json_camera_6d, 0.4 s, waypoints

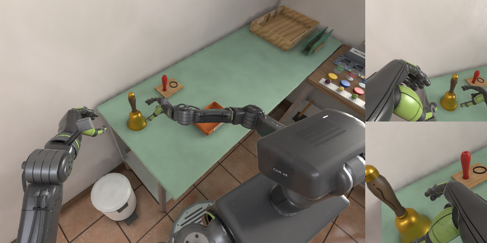R -162 -49 942, -83 34 44, -3 -82 57, 92, tips 15 -6 124, 24 101 125, 6 101 125, -10 40 66, -21 39 60. L -250 3 594, 33 1 94, 64 73 -23, 35, tips 16 -24 123, 21 -72 125, 4 -75 124, -12 -78 122, -27 -80 109. Base. Camera 855, 7 -57 -82
{"right": {"position": [-0.162, -0.049, 0.942], "rotation": [-0.553, -0.463, -0.692, -0.030, -0.820, 0.572], "gripper": 0.092, "thumb": [0.015, -0.006, 0.124], "index": [0.024, 0.101, 0.125], "middle": [0.006, 0.101, 0.125], "ring": [-0.010, 0.040, 0.066], "little": [-0.021, 0.039, 0.060]}, "left": {"position": [-0.250, 0.003, 0.594], "rotation": [0.691, -0.682, -0.239, 0.641, 0.731, -0.233], "gripper": 0.035, "thumb": [0.016, -0.024, 0.123], "index": [0.021, -0.072, 0.125], "middle": [0.004, -0.075, 0.124], "ring": [-0.012, -0.078, 0.122], "little": [-0.027, -0.080, 0.109]}, "base": [0.000, 0.000, 0.000]}

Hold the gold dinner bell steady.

{"right": {"position": [-0.168, -0.047, 0.946], "rotation": [-0.552, -0.464, -0.693, -0.028, -0.820, 0.571], "gripper": 0.092, "thumb": [0.015, -0.006, 0.124], "index": [0.024, 0.101, 0.125], "middle": [0.006, 0.101, 0.125], "ring": [-0.010, 0.040, 0.066], "little": [-0.021, 0.039, 0.060]}, "left": {"position": [-0.237, -0.050, 0.654], "rotation": [0.913, -0.347, -0.216, 0.270, 0.909, -0.318], "gripper": 0.046, "thumb": [0.015, -0.016, 0.124], "index": [0.021, -0.077, 0.126], "middle": [0.004, -0.077, 0.125], "ring": [-0.012, -0.078, 0.122], "little": [-0.027, -0.080, 0.109]}, "base": [0.000, 0.000, 0.000]}
